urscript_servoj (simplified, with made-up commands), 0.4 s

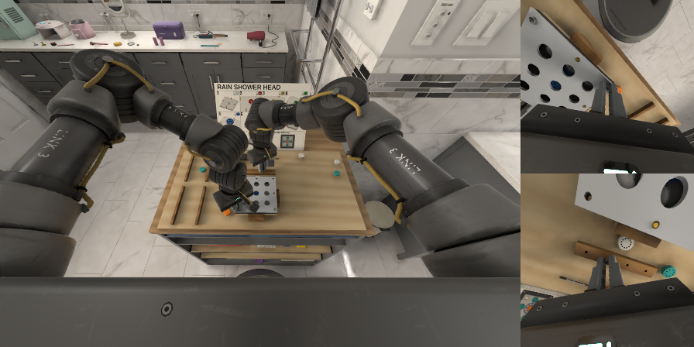R joints 90 -10 -125 58 -60 18 -50, 582 -8 43, -1 0 -100, -54 84 0, 8. L joints 96 7 -115 122 -67 -8 55, 376 80 90, 1 0 -100, -54 84 0, 8. Torso joints 822. Base. Head 0 54. Camera 122 0 647, 58 0 -81, 0 -100 0
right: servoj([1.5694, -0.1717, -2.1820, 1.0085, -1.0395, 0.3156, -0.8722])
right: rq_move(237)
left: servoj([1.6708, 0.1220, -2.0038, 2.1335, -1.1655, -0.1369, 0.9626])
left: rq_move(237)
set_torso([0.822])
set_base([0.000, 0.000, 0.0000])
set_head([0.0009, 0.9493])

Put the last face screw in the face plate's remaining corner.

right: servoj([1.6509, -0.1086, -2.1149, 1.1692, -1.0861, 0.2881, -0.8121])
right: rq_move(255)
left: servoj([1.6683, 0.1204, -2.0057, 2.1307, -1.1654, -0.1389, 0.9622])
left: rq_move(255)
set_base([0.000, 0.000, -0.0003])
